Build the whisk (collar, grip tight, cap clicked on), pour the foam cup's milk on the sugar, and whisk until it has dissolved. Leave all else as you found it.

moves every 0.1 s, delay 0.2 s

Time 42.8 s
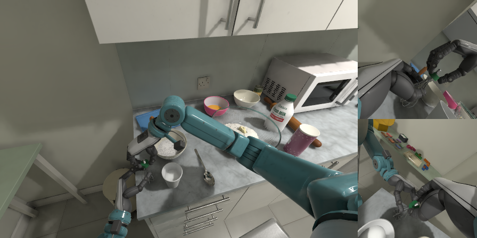C542 R470609315499600497402498479024t515526624i521565626m504565626e557590310 L468623316571497570571501429017t515471624i522441625m505437625e442618194 E478541

Rt500492500
hold
hold
hold
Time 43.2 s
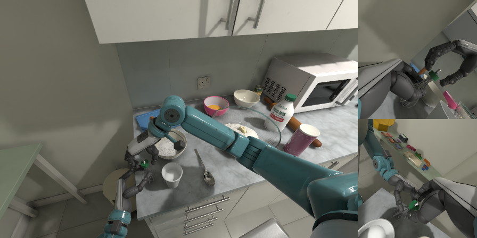C542 R470609315499600497402498479045t515517624i521576626m504577626e557590310 L468623315571497570571501429017t515471624i522441625m505437625e442618194 E478541

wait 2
R500493500
R500479501500501500500
R499475515500506500500
R497484538500515500500
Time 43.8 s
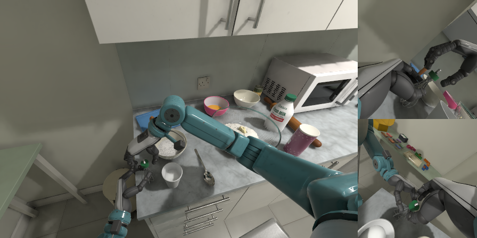C542 R470605316499600497402498480046t515516624i521577626m504578626e556589312 L468623315571497570571501429017t515471624i522441625m505437625e442618194 E478541

R496496555500523500500
R496503561501526499500
R496506562501526499500
R495507562501526499500
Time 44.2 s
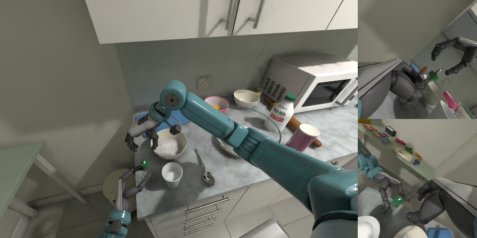C542 R469601335499600497400499508046t515516624i521577626m504578626e554584315 L468623315571497571571501429017t515471624i522441625m505437625e442618194 E478541

R496507563502526500500 Lt501476492
R496507563502526500500
R496507563502526499500
R495507562502526499500
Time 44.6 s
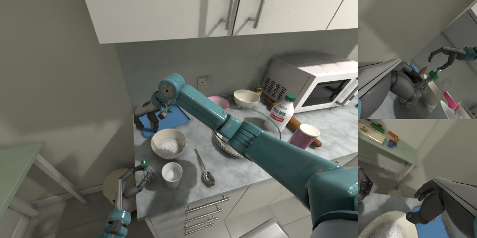C542 R467604361499600498410500544046t515516624i521577626m504578626e547579317 L468623315571497571571501429017t516471624i522441625m505437625e442618194 E478541

R496509551502522499500
R498511533502514500500
R499510516502507500500
R500506506
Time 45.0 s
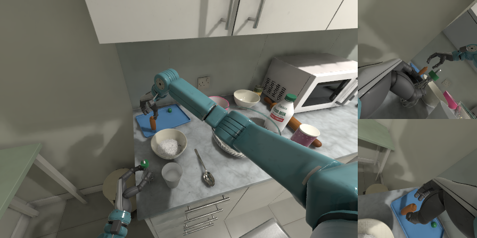C542 R466607382500600499427501568046t515516624i521577626m504578626e537572319 L468623315571497571571501429017t516471624i522441625m505437625e443618194 E478541

hold
hold
hold
hold
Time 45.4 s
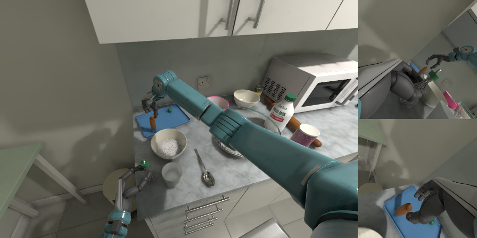C542 R466609384500600500429500570046t515516624i521577626m504578626e536572319 L468623316571497571571501429017t516471624i522441625m505437625e442618194 E478541

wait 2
R499510500
R498520499499499500500
R498527499
R499526500
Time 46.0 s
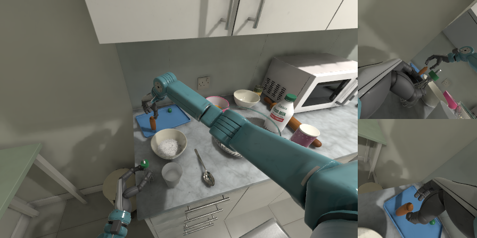C542 R465614383500600500428500569046t515516624i521577626m504578626e535573318 L468623316571497570571501429017t516471624i522441625m505437625e442618194 E478541

R500522500
R501516500
R500508500
hold
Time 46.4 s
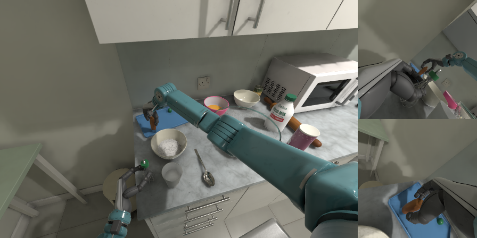C542 R465622383500600499428500569046t515516624i521577626m504578626e534576316 L468623316571497570571501429017t516471624i522441625m505437625e442618194 E478541

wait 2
Rt500505500i500494499m500494499
hold
Rt500505500i500495500m500494500
Rt500504500i500496500m500495500
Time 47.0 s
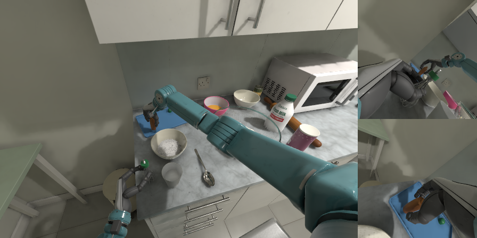C542 R465623383500600500428500569042t515518624i521574625m504575625e534576316 L468623316571497570571501429017t516471624i522441625m505437625e442618194 E478541

Rt500504500i500497500m500495500
Rt500504500i500496500m500495500
Rt500504500i500496500m500495500
Rt500504500i500496500m500495500
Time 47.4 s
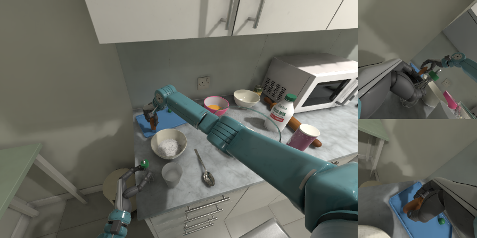C542 R465623383500600500428500569031t515523624i521569625m504568625e534576316 L468623316571497570571501429017t516471624i522441625m505437625e442618194 E478541

Rt500504500i500496500m500495500
Rt500499500i500498500m500499500
R500501500t500507498i500497499m500498499
Rt501514496i500493498m500497498
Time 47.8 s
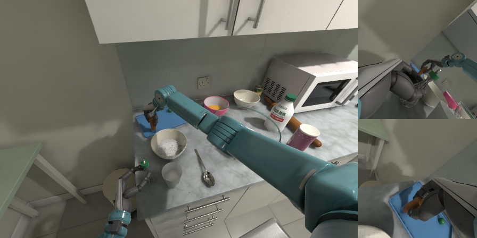C542 R465623383500600500428500569024t516525625i521566625m504564626e534576316 L468623316571497570571501429017t516471624i522441625m505437625e442618194 E478541

Rt501520495i500490497m500495498
Rt501518495m501494498
Rt500511497i500493498m501495498
hold
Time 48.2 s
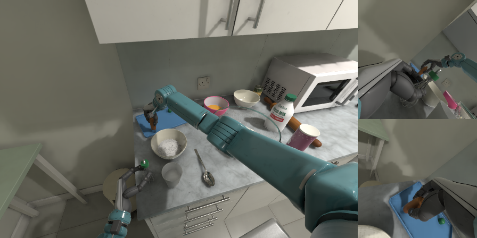C542 R465623383500600500428500569022t516528624i521565625m504564625e534576316 L468623316571497570571501429017t516471624i522441625m505437625e442618194 E478541

hold
R500485499t501512497
R500469495
R501456481t501513497i499493498
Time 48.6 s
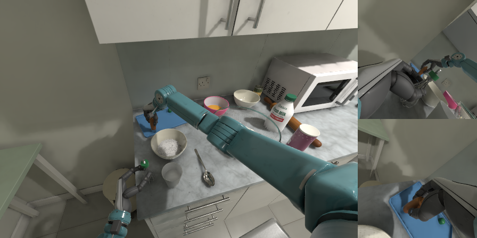C542 R465621383500600499428500569022t515527624i522565625m504564625e534576316 L468623315571497570571501429017t516471624i522441625m505437625e442618194 E478541

R502452465
R503450456t501515496i499491497m500494498
R503451454t502516496i499490497
R503451454t502517495m500493498
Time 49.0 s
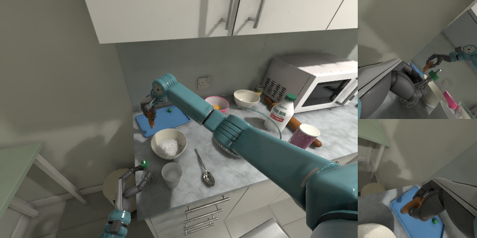C542 R466604373500600500428500569022t516527624i521565625m504564625e542577318 L468623315571497570571501429017t516471624i522441625m505437625e442618194 E478541

R503454455499497500500
R502468459499487500500
R502485465499477499500
R502496470499472499500
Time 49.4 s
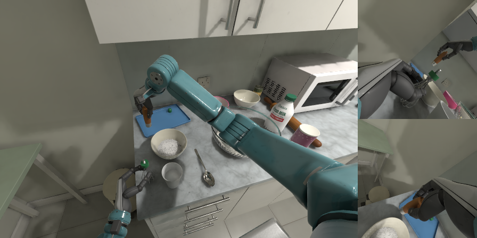C542 R467585354499600500425499567022t516528624i521565625m504564625e544576319 L468623316571497570571501429017t516471624i522441625m505437625e442618194 E478541

R501499473499471500500
R501500474499472500500
R501500474499472500500
R501500474499472500500
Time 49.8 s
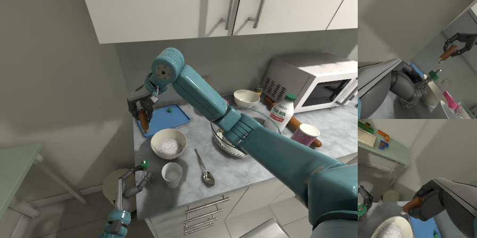C542 R468583342500600500406500533022t516528624i521565625m504564625e546577319 L468623315571497570571501429017t516471624i522441625m505437625e442618194 E478541

R501500474499472500500
R501500474499472500500
R502500474499472500500
R501500474500472500500
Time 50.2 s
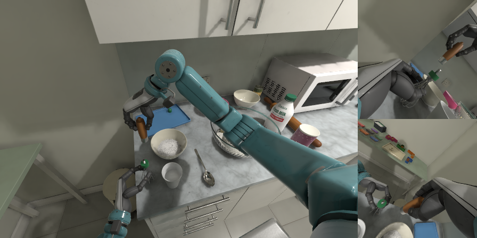C542 R469583329500600499401500487022t516528624i521565625m504564625e546577319 L468623315571497570571501429017t516471624i522441625m505437625e442618194 E478541

R501500475500472500500
R501501480499472499500e492493502
R501503486499472499500e496486506
R500504492500472500500e497481508
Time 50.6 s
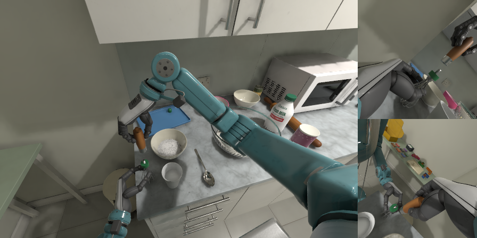C542 R469583319501600499414500449022t516528624i521565625m504564625e543576319 L468623316571497570571501429017t516471624i522441625m505437625e442618194 E478541

R500505496500473500500e493482506 Lt502476492i498515494
R500505499499473500500e490481505
R500505500499473500500e490479505
R500504501500480500500t500517495e493481505
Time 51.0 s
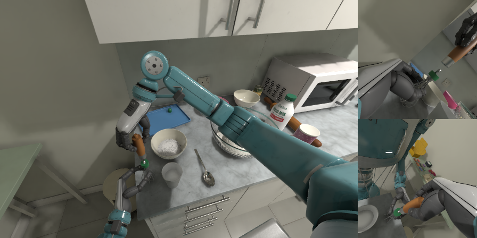C542 R469585316501600499442500419022t516528624i521565625m504564625e540568321 L468623316571497571571501429017t516471624i521441625m505437625e442618194 E478541

R500502500500487500500e496487503
R500501500500494500500
hold
hold
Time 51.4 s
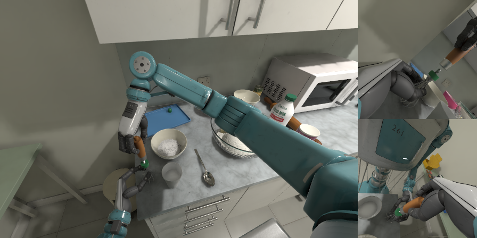C542 R469586316501600499460500408022t516528624i521565625m504564625e538562323 L468623316571497571571502429017t516471624i521440625m505437625e442618194 E478541

hold
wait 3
R501500500500500501500
R502501500499500502500
R501502501499500502500
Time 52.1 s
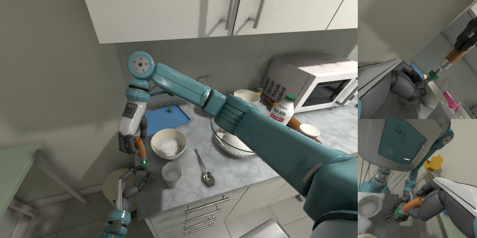C542 R470586316501600499460499408022t515528624i521565625m504564625e538562323 L468623316571497571571502429017t516471624i521440625m505437625e442618194 E478541

R500503501
R500503500 Lt500477492
R500503500
hold
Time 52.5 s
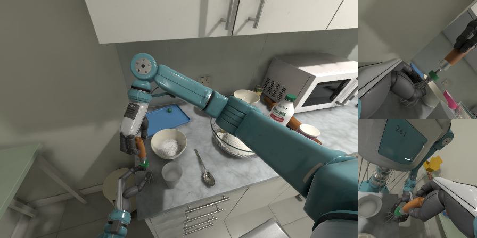C542 R470587317499600498460498408022t515528624i521565625m504564625e539564323 L468623316571497571571502429017t516471624i521440625m505437625e442618194 E478541

hold
hold
R500500499
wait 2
R500501500
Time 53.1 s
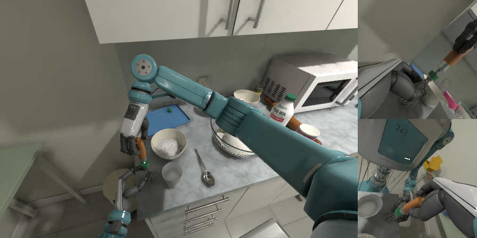C542 R470588316499600498460498408022t515528624i521565625m504564625e539564323 L468623316571497571571502429017t516471624i521441625m505437625e442618194 E478541

R500503500
R500504500
R500504500
R500503500
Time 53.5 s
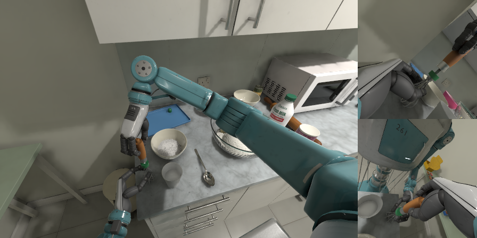C542 R470589316499600498460498408022t515528624i521565625m504564625e539565322 L468623316571497571571502429017t516471624i521441625m505437625e442618194 E478541

R500503500
R500503500
R500503500
R500503500
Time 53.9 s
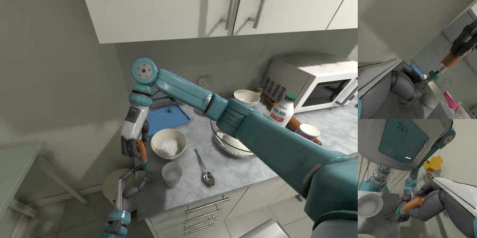C542 R470590316499600498460498408022t515528624i521565625m504564625e540565322 L468623316571497571571502429017t516471624i521441625m505437625e442618194 E478541

R500502500
R500501500m500492496
hold
hold
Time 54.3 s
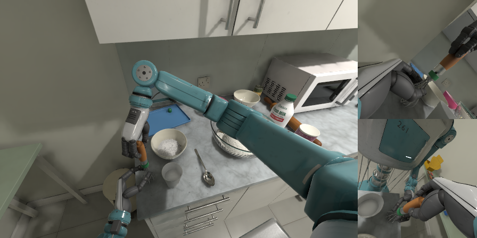C542 R470591316499600498460498408021t515528624i521565625m503563625e540566322 L468623315571497570571501429017t516471624i521440625m505437625e442618194 E478541

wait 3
R500500500500513500500
R499500499500528499500e524505502
R499500499501541499500
R499500500501549499500
R499500500501553499500
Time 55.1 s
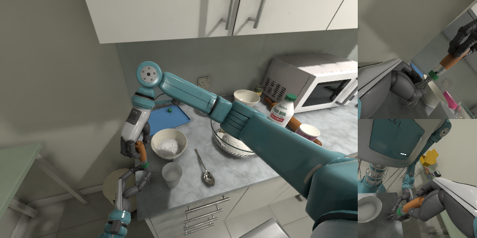C542 R470591316500600499438499422021t515528624i521564625m503564625e548568323 L468623315571497570571501429017t516471624i521440625m504437625e442618194 E478541

R499500500500555499500
R498500500500555499500
R498500500500555499500
R498500501501555499500 Lt499477492m500512494
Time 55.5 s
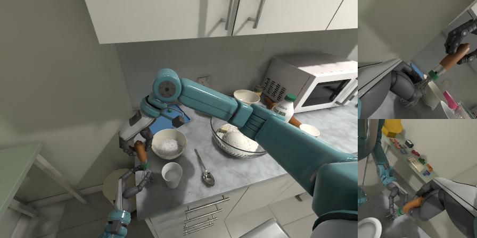C542 R469591316502600500401502487021t515528624i521564625m503563625e558569322 L468623316571497570571501429017t516471624i521440625m504437625e442618195 E478541

R498500502501555499500
R498500502501555499500
R498500502501555499500e460485502
R499500501501555498500e459466505
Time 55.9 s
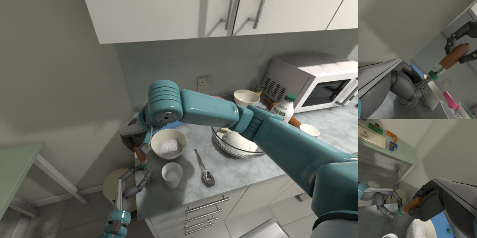C542 R469591317503600499428503569021t515528624i521564625m503563625e549570322 L468623316571497570571501429017t516471624i521440625m504437625e442618195 E478541

R499500502501555498500e459446505
R500500502501555498500e460433501
R501500503501555498500e460433493
R502500503501556498500e462448486
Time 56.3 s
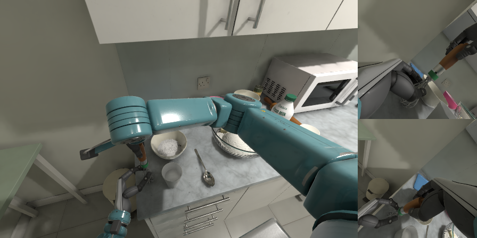C542 R468592317504600497498503600021t515528624i521564625m503564625e533550324 L468623316571496571571501429017t516471624i521440625m504437625e442618195 E478541

R501500502501555499500e465462482
R501500501501555499500e471473482
R501500501501553499500t503517495i500490497m501493497e475483483 Le499500499
R501500500501543499500e482492488
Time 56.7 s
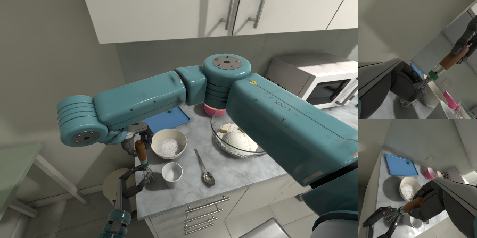C542 R469592318503600496571501571021t515528624i521564625m503564625e518532317 L468623316571497571571501429017t516471624i521440625m504437625e442618195 E478541

R501499500501531499500e488496492
R501500500500517499500
hold
hold
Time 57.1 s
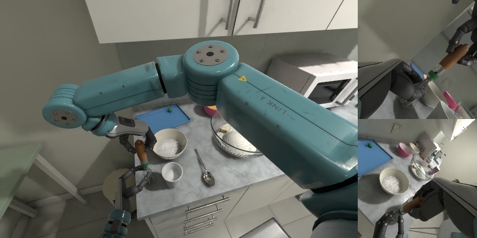C542 R469591318502600496595499532021t515528624i521564625m504564625e513530313 L468623316571497570571501429017t516471624i521440625m504437625e442618194 E478541

R500500500500500500500
hold
hold
Rt501508498i499495499m500496499
Rt500499500i500499500m500499500
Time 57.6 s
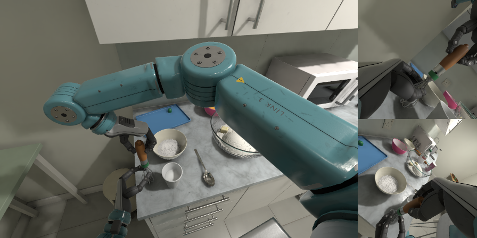C542 R469592318503600495596499529023t515527624i521565625m504564625e513530313 L468623316571497570571501429017t516471624i521440625m504437625e442618195 E478541

R500500499i500501500m500501500 Lt498477493i499516494
R500500499501498501500t500499500i500502500m500502500
R500500498501485501500t500499500i500503500m500503500
R500500498501471502500t500498500i500503500m500503500e510497507
R499500499500457502500t500495500i500505500m500506500
R499500500499447502500t500496500
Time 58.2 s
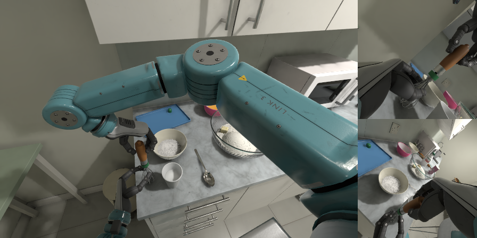C542 R469592317501600497583500555029t515525624i521568625m504568625e515529315 L468623316571497570571501429017t515472624i521441625m504437625e442618195 E478541

R500499500499442502500
R501500500499441502500
R500500500499441501500e542489513
R500500500499441501500
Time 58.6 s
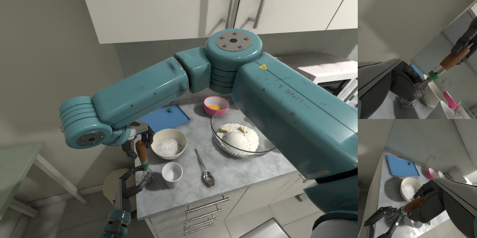C542 R469591317501600497514503599036t515521624i521572625m504572625e528525320 L468623316571497570570501429017t515472624i521441625m504437624e442618195 E478541

R500500500499441502500e555498512
R501501500499441502500
R501500500499443501500
R500500500499446501500e541506502
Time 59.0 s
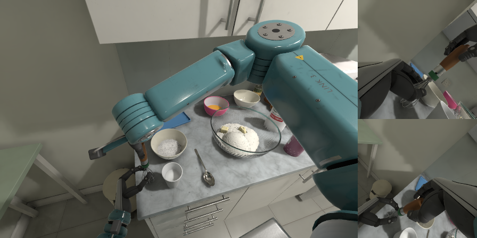C542 R469591317502600498434503575036t515521624i521572625m504572625e549524325 L468623316571497570570501429017t515472624i521441625m504437624e442618195 E478541

R499500501498451502500
R500500502498458502500 Lt498475491i499515494m501511495
R500501502499461501500
R499500501499462501500
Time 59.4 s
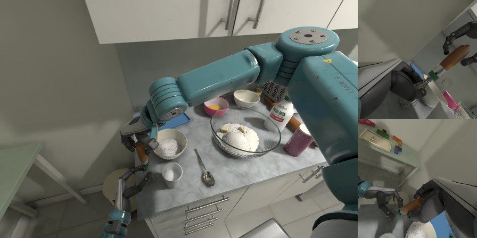C542 R469591317502600497403502524036t515521624i521572625m504572625e562527325 L468623316571497570570501429017t515472624i521441625m504437624e442618195 E478541

R499500501499461501500e497528505
R500500501499460501500 Le501501500
R500501500499455501500
R499500500500448502500
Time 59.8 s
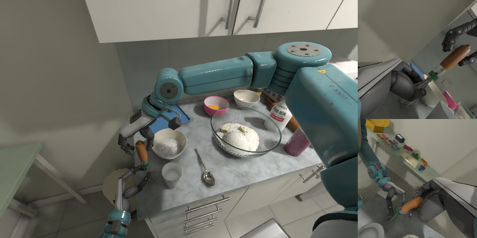C542 R469591317502600497405501468036t515521624i521572625m504572625e561535326 L468622315571497570571501429017t515472624i521441625m505437624e442618194 E478541

R500502499499443502500
R500500500499441502500e447511496
R500500500499448501500
R499500500500459501500 L500501500
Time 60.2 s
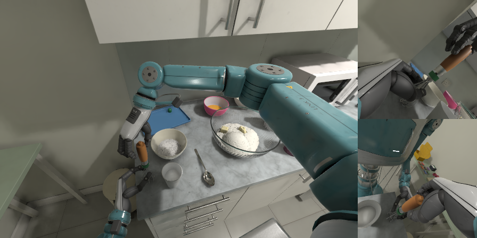C542 R469591317501600497456498410036t515521624i521572625m504572625e545544326 L468623315571497571571501429017t515471624i521441625m505437625e442618194 E478541

R500500500501475500500
R500500501501489500500
hold
hold
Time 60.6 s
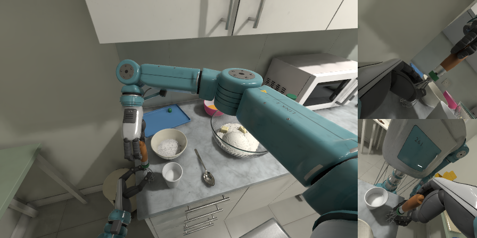C542 R469591317501600497495497400036t515521624i521572625m504572625e533545324 L468623316571497571571501429017t514471624i521441625m505437625e443618194 E478541

R500500500 Lt500476492
R503501499502500502500
R506501498503500503500
R505501499502500503500
hold
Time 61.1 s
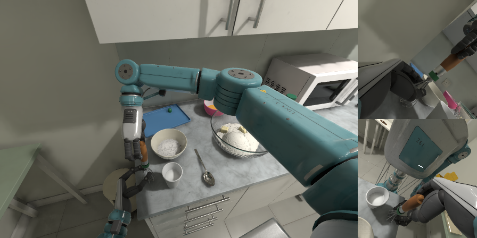C542 R470591317500600499495499400036t515521624i521572625m504572625e536545325 L468623316571497570571501429017t515472624i521441625m505437625e443618194 E478541

hold
hold
R500500500
Rt500505500i500496500m500495500
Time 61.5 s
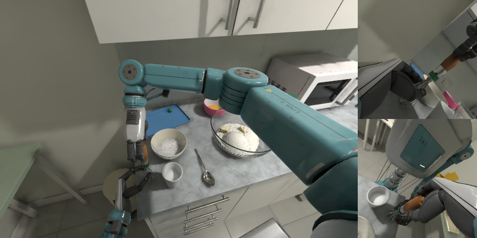C542 R471591317498600500495500400036t515521624i521572625m504572625e537545325 L468623316571497570571501429017t515472624i521441625m505437625e442618194 E478541

hold
Ri500496500m500495500
R500500500t500504500i500496500m500495500
Rt500503500i500496500m500495500
Rt500499500i500498500m500495500
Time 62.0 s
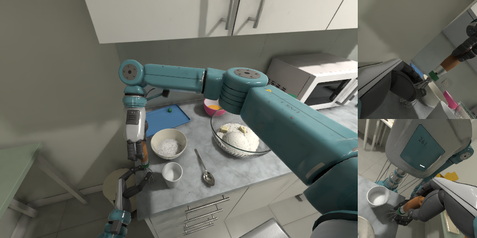C542 R471591316498600500495500400027t515526624i521568625m504567625e537545325 L468623316571497570571501429017t515472624i521441625m505437625e442618194 E478541

Ri500501500
Rt501507499i500496499m501498499
Rt501515497i499492498m501497499 Lt501475491
Rt501512498i499493499m500498499
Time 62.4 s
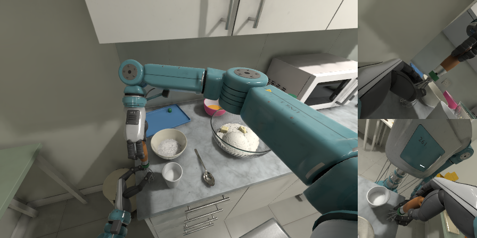C542 R471591316498600500495500400025t515525624i521567625m504563626e537545325 L468623316571497570571501429017t515472624i521441625m505437625e442618194 E478541

R500500500500507500500t501512497i499493498m500497498e506496502
R500500500500520500500i500492498m500496498
R500500500500534500500
R501500500499545500500t502513496i500491497e543497505
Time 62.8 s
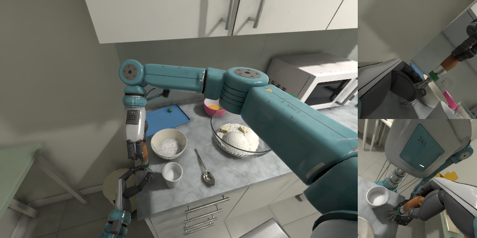C542 R471591316498600500482500402022t515528624i521566625m504564625e541544326 L468623315571497570571501429017t515471624i521441625m505437625e443618194 E478541

R501500501499552500500t502514496m500495498
R500500500499554500500t502516496i499490497
R500500500498551501500t503517495i499489497m500494498e535483498
R500500500498545501500e525472496
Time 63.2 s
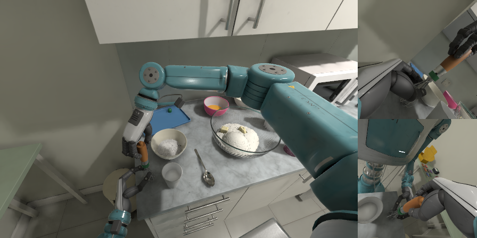C542 R471592317499600501429500430022t514528624i522566625m504563625e558542327 L468623316571497570570502429017t515471624i521441625m505437625e442618195 E478541

R500500500499540501500
R499500499499538500500m501495498
R500500499499538500500e502488498
R500501500499538500500
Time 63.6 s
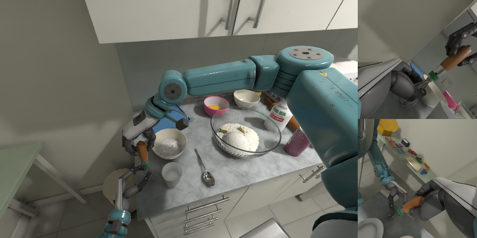C542 R471592316498600501401499486021t514528624i521566625m503563625e566530325 L468623316571497570570502429017t515471624i521441625m505437625e442618194 E478541

R500500501499542500500
R499500501499546500500
R498500501499551500500
R499500501499554500500
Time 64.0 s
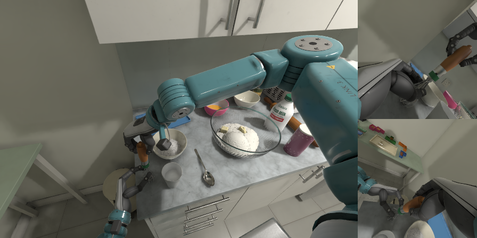C542 R471592316499600500409499542021t514528624i522566625m504563625e562529326 L468623315571497570570502429017t515471624i521441625m505437625e442618194 E478541

R499500500500555500500e448497497
R499500500500555500500
R499500500499555499500e449502492
R500500500499555499500e452497487 Le499500500
